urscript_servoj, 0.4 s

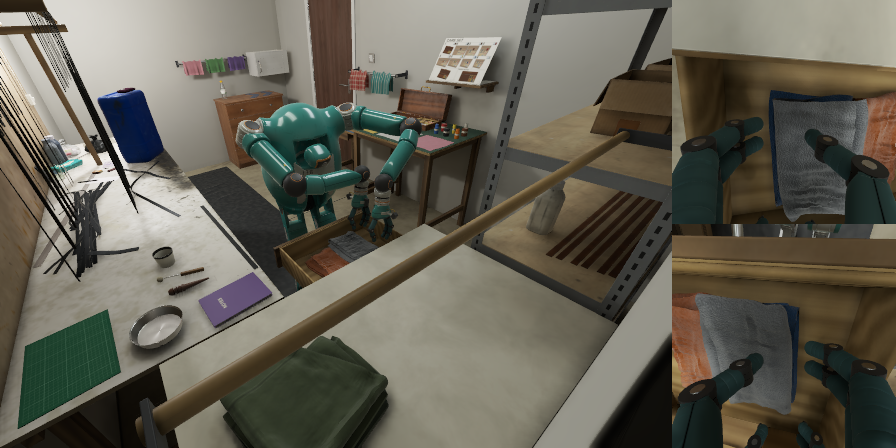R joints 75 4 -77 84 -122 97 168, 344 97 801, 13 -16 -98, -25 95 -19, 43, tips 0 -31 145, 12 30 147, -12 30 147. L joints 85 49 -97 98 -101 51 -12, 473 123 801, 14 -14 -98, 12 -98 16, 44, tips 0 31 146, 12 -30 147, -12 -30 147. Torso joints 486. Base. Camera 1324 -499 1554, -75 37 -54, 47 88 -5
servoj([1.3082, 0.0713, -1.3495, 1.4730, -2.1256, 1.6955, 2.9368]) # right
rq_move(168) # right
set_thumb([0.000, -0.031, 0.145]) # right
set_index([0.012, 0.030, 0.147]) # right
set_middle([-0.012, 0.030, 0.147]) # right
servoj([1.4787, 0.8589, -1.7016, 1.7032, -1.7688, 0.8918, -0.2085]) # left
rq_move(167) # left
set_thumb([0.000, 0.031, 0.146]) # left
set_index([0.012, -0.030, 0.147]) # left
set_middle([-0.012, -0.030, 0.147]) # left
set_torso([0.486])
set_base([0.000, 0.000, 0.0000])

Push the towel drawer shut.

servoj([1.3273, 0.1404, -1.2667, 1.5954, -2.0832, 1.7129, 2.9587]) # right
rq_move(164) # right
servoj([1.5857, 0.8535, -1.7130, 1.7345, -1.7052, 1.0123, -0.1776]) # left
rq_move(165) # left
set_thumb([0.000, 0.032, 0.146]) # left
set_middle([-0.012, -0.031, 0.147]) # left
set_base([0.000, 0.000, -0.0001])
